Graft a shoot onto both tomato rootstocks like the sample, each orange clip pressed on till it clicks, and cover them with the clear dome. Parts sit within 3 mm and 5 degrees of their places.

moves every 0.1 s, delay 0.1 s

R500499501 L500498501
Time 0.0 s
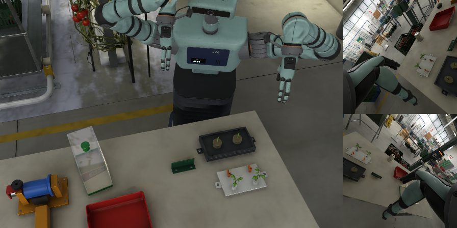C550 R502696476500600500488500401081t513490603i518589604m503590605e444685528 L594702444500600500512500599081t513510603i518411604m503410605e649701497

B501499506
B504495521
L500499501 B507492538
B509490547
R499499500 B508490546
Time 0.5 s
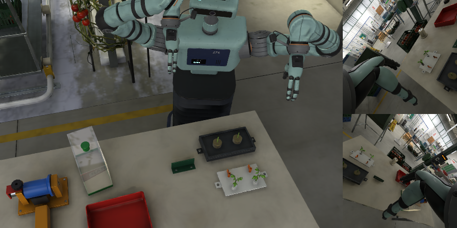C550 R509696470500600500498500400081t513490603i518589604m503590605e447686515 L604702447500600500502500600081t513510603i518411604m503410605e654701505

B506492534
B503497516
hold
hold
hold
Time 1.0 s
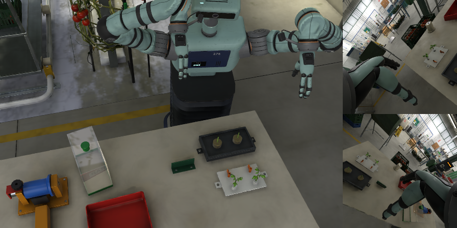C550 R514696466500600500504500400081t513490603i518589604m503590605e449685508 L610701449500600500496500600081t513510603i518411604m503410605e657701511

hold
hold
hold
hold
hold
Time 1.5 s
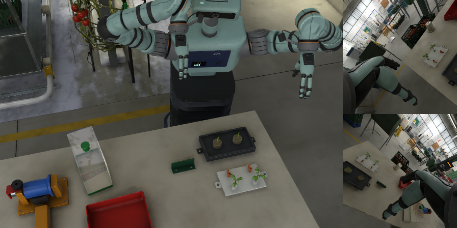C550 R514696466500600500504500400081t513490603i518589604m503590605e449685508 L610702449500600500496500600081t513510603i518411604m503410605e656701511

L495504497500503500500t500495501i500505501m500506500
L488511492500507500500t500489501i500511501m500511500
L480520485500512500500t500489501i500512501m500512500
L474526480500515500500t500488500i500512500m500512500
L471529478500517500500t500489500i500511500m500512500
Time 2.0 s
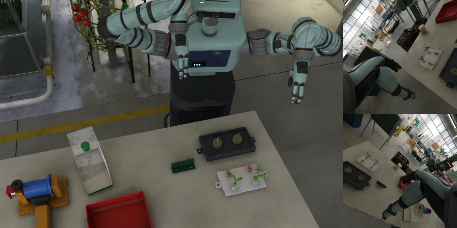C550 R514696466500600500504500400081t513490603i518589604m503590605e449686508 L603710443500600501512499599063t513499605i518424606m503423605e654707504

L470530478499518500500t500488500i500511500m500512500
L470531478499518500500t500487500i500511500m500512500
L470530478500517501500t500489500i500512500m500512500
L470530478500517501500t500490500i500506500m500507500
L470530478499518500500t500497500i500506500m500505500
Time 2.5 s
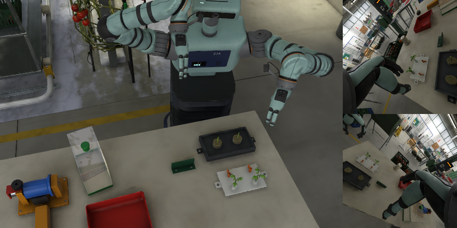C550 R514696466500600500504500400081t513490603i518589604m503590605e449685508 L588726431500600501541499591031t513483605i518439606m503439605e648717494

L470530479499518500500t500497500m500503500
L471530479499518500500t500497499i500504499
L471530478499518500500t501484496i500511497m500506498
L470530478500517501500t500497499i500503499m500501499
L470530479500517501500t501489497i500507498m500504498
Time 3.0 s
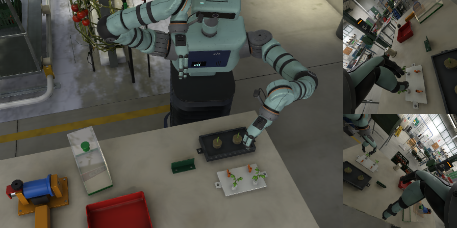C550 R514696466500600500504500400081t513490603i518589604m503590605e449685508 L571744418500600501570499572014t513473603i518448604m504445605e634731483

L472532480499517500500t499506502i500494502m500498501
L476537483499515500500
L481540487499511500500
L489539493499506500500i500498500
L497535498499503500500
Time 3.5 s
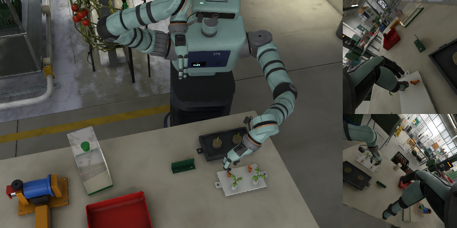C550 R514696466500600500504500400081t513490603i518589604m503590605e449685508 L558764408500600501586499551020t512476605i518444606m504444605e616741478

L500524500
L500514501
L501507502
L501502502
L501500502
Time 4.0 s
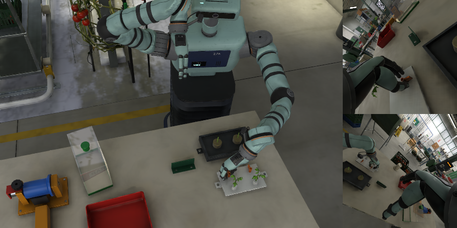C550 R514696466500600500504500400081t513490603i518589604m503590605e449685508 L557775408500600500587500549021t512477605i518444605m504444605e615748478

hold
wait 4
L501497502
L501496503
hold
hold
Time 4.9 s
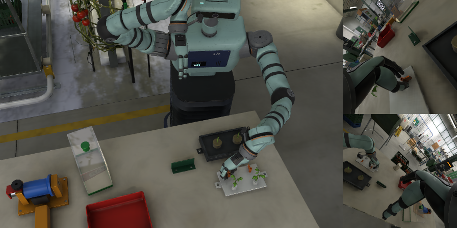C550 R514696466500600500504500400081t513490603i518589604m503590605e449685508 L558775408500600500587500550021t512477605i518444605m504444605e616748478

Lt500498500i500501500m500501500
Lt500494500i500505500m500505500
L501499502
Lt500494500i500505500m500505500
Lt500495500i500505500m500505500
L500498501t500495500i500505500m500505500
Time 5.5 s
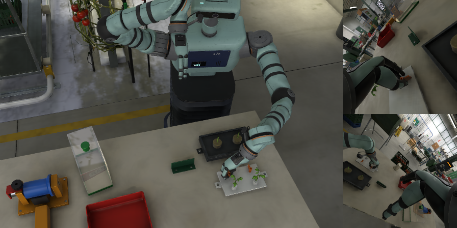C550 R514696466500600500504500400081t513490603i518589604m503590605e449685508 L558775408500600500587500550009t512471605i518449605m504449605e616748478

Lt500495500i500505500m500505500
Lt500500499i500505500m500505500
Lt500500499i500505500m500501500
Lt501493498i500502499m500501499
Lt501488497i499503498m500501499
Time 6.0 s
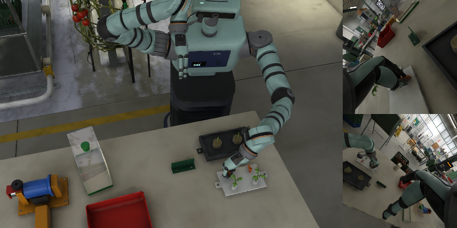C550 R514696466500600500504500400081t513490603i518589604m503590605e449685508 L558775408500600500587500550004t512471605i518455606m503454606e616748478

Lt501486496i499503497m500503498
Lt501488496
Li500505498
L500497501
L500490501
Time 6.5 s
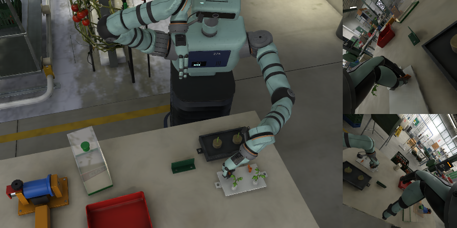C550 R514696466500600500504500400081t513490603i518589604m503590605e449685508 L558775408500600500587500550001t513468605i518454605m503454605e616748478

L499480503t500489497
L498469510
L496463519
L493468532
L490477543
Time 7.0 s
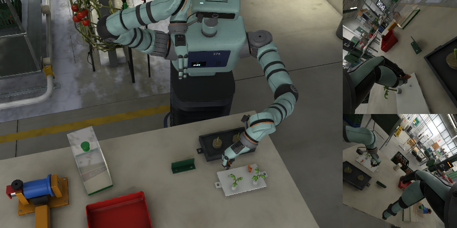C550 R514696466500600500504500400081t513490603i518589604m503590605e449685508 L556762414500600500587500550000t513467605i518454605m503453605e618743478

L490483548
L489485548
L490489543
L491493535
L494500522t500491497m501504498
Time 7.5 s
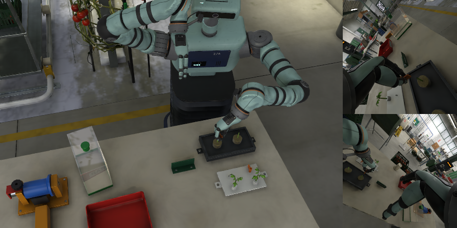C550 R514696466500600500504500400081t513490603i518589604m503590605e449685508 L550754439500600499587500550000t513467605i518454605m503453605e629740481

L498505510
L500506504
L500503502
L500500502
hold
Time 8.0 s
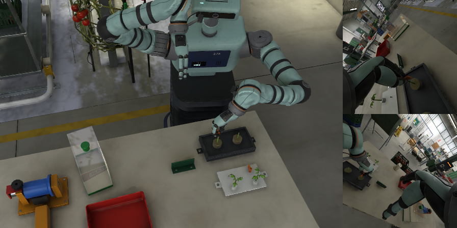C550 R514696466500600500504500400081t513490603i518589604m503590605e449685508 L550757442500600500587500550000t513467605i518455605m504452605e630742481

hold
hold
Lt499491496m500506497
hold
hold
hold
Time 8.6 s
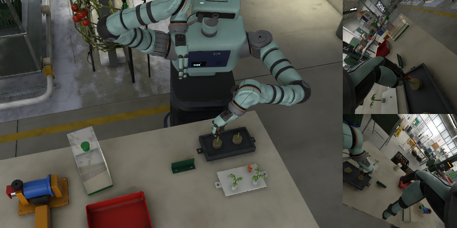C550 R514696466500600500504500400081t513490603i518589604m503590605e449685508 L550757442500600500587500550000t513467604i518455605m503453605e630742481

hold
hold
hold
L500499502500497500500
L501501502500494500500
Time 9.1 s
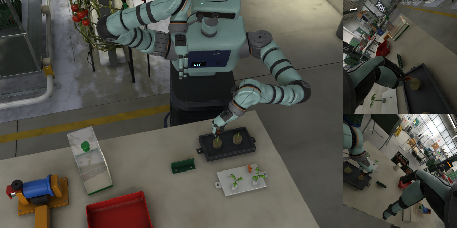C550 R514696466500600500504500400081t513490603i518589604m503590605e449685508 L549757442500600500587500550000t512467604i518455605m503453605e630742481

L501502502499494500500
L501503502
L500503501
L500503501
L501502501
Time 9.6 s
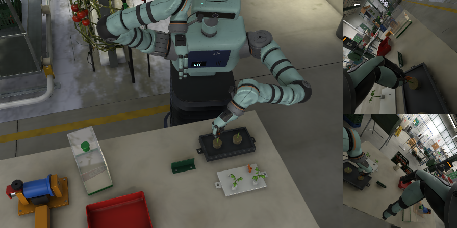C550 R514696466500600500504500400081t513490603i518589604m503590605e449685508 L550759442500600500583500556000t512467604i518455605m503453605e631743482

hold
L500499501
hold
hold
hold
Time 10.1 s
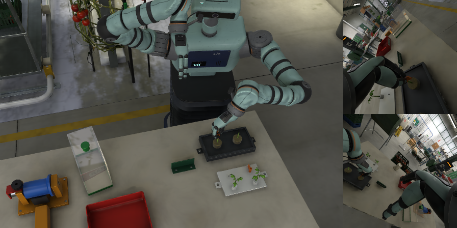C550 R514696466500600500504500400081t513490603i518589604m503590605e449685508 L550759442500600500583500556000t512467604i518455605m503453605e632743482

Lt500489496i499506497m501507496
L501501501501501500500t501485495i499508497m501509496
L501503501t501485494
L500504501
L500504501
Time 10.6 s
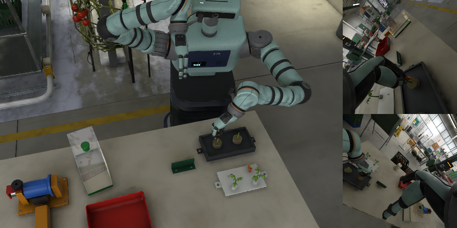C550 R514696466500600500504500400081t513490603i518589604m503590605e449685508 L550760442500600500584500555000t512467604i518456605m504453605e632743482

L500506501
L500506501
hold
hold
L500503501
L500500501
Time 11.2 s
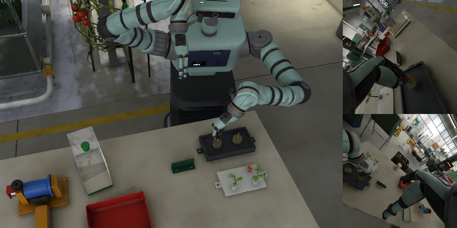C550 R514696466500600500504500400081t513490603i518589604m503590605e449686508 L550761442500600500584500555000t512467604i518457604m504453605e632744482

L500498501
L500497501
L500497501
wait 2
Lt500490497i500504498m500506497
L500498501t500498499i500501499m500501499
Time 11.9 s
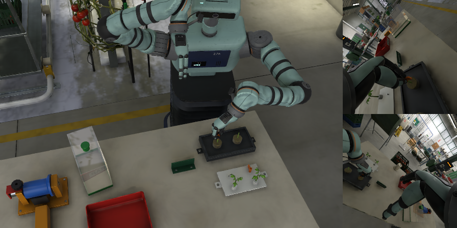C550 R514696466500600500504500400081t513490603i518589604m503590605e449685508 L550760442500600501584500555001t512468605i518456605m504453605e632743482

Lt500501500i500499500m500499500
Lt500501500i500498500m500498500
Lt500501500i500498500m500498500
L501497501t500502500i500497500m500497500
L501489501t500507500i500492501m500493500
L502481500t500508500i499489501m500493500
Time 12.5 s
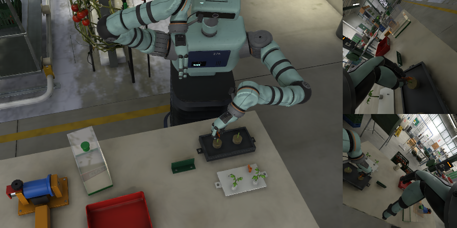C550 R514696466500600500504500400081t513490603i518589604m503590605e449685508 L550759442500600501584500555009t512471605i518452605m504448605e631742482

L508480494i500492501m500495500
L516484485500501500500i500496500
L527494474500502500500
L535503467499502500500
L539506464499502500500
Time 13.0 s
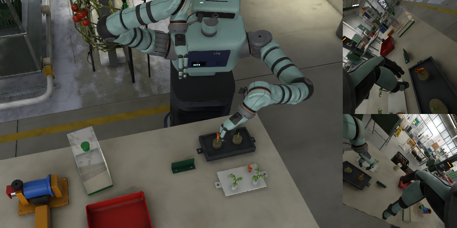C550 R514696466500600500504500400081t513490603i518589604m503590605e449685508 L561754431500600501585500553021t512478605i518444605m504444605e633740482

L539508463500502500500
L535516466499502500500
L529525472
L519532483499501499500
L509534493
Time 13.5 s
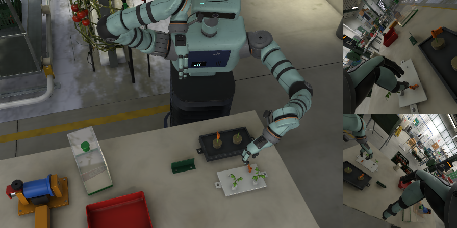C550 R514696466500600500504500400081t513490603i518589604m503590605e449685508 L577763415499600501587500550021t512478605i518444605m504444605e633744482

L503527498
L500517501
L499509502
L499504501
hold
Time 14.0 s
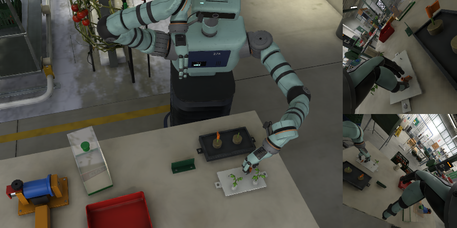C550 R514696466500600500504500400081t513490603i518589604m503590605e449685508 L578775413500600500587500550021t512478605i518444605m504444605e634752484

hold
hold
L500498502t500493500i500505500m500505500
L501498503
Li500505500m500505500
Lt500494500i500506500m500506500
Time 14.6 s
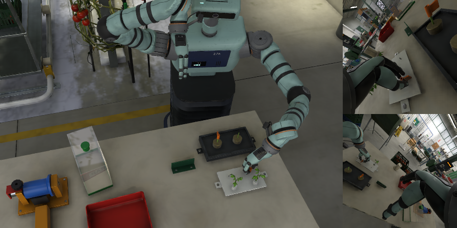C550 R514696466500600500504500400081t513490603i518589604m503590605e449685508 L578775414500600500587500550012t512472605i518448605m504448606e634752484

Lt500495500i500505500m500505500
Lt500495500i500506500m500506500
Lt500499500i500506500m500502500
Lt500497499i500503500m500502499
Lt501492497i499503498m500502498
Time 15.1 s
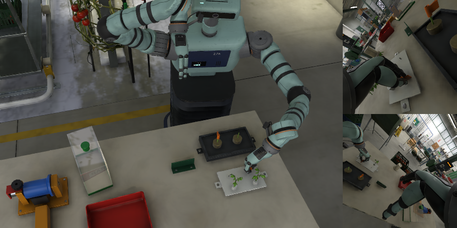C550 R514696466500600500504500400081t513490603i518589604m503590605e449685508 L578775414500600500587500550003t512469605i518454606m504452606e634752484

Lt501488496i499504497m500504498
Lt501491497i499503498m500503498
Lt501493498
hold
Lm500503499
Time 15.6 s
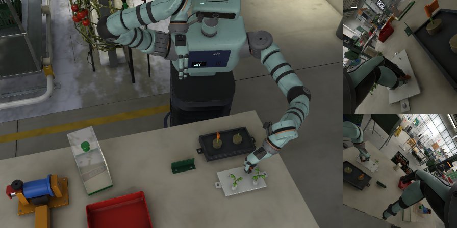C550 R514696466500600500504500400081t513490603i518589604m503590605e449685508 L578775414500600500587500550002t513467605i517454605m504452605e634752484

hold
hold
L499499501
hold
hold
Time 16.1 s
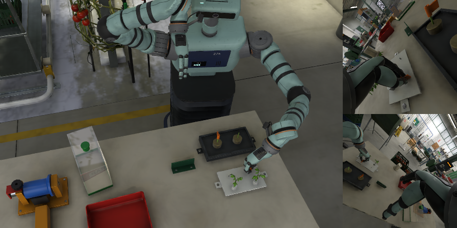C550 R514696466500600500504500400081t513490603i518589604m503590605e449685508 L578775414500600500587500550002t513468605i517454605m503453605e634752484

L499490501
L499480502t499493498
L498469509
L496463519
L493469532
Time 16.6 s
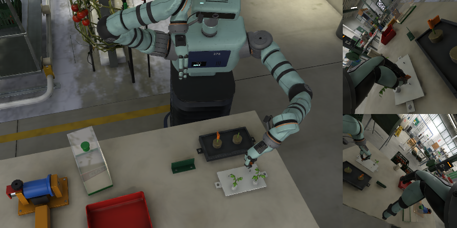C550 R514696466500600500504500400081t513490603i518589604m503590605e449685508 L577764417500600500587500550002t512467605i517454605m503452606e636746484

L490478543t500491497i500504498
L488483548i500505498m500504498
L488485548t501490496e515497509
L489489542
L491493535
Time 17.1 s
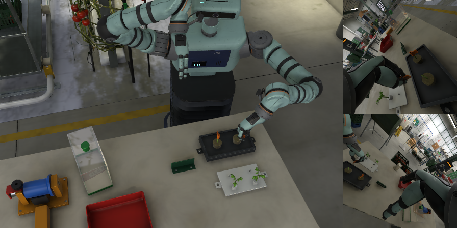C550 R514696466500600500504500400081t513490603i518589604m503590605e449685508 L571755441500600499587500550001t512467604i518454605m503452605e646743489

L495501523
L498506510
L499506504t500493498
Lt500494499i500504499
L500500502
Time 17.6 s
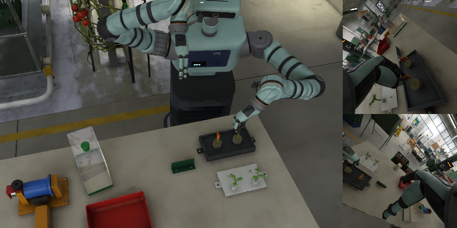C550 R514696466500600501504501400081t513490603i518589604m503590605e449685508 L570757447500600500587500550001t512467604i518455605m503452605e648743490

Lt500493498m501503499
Li499503499
hold
hold
L500499501
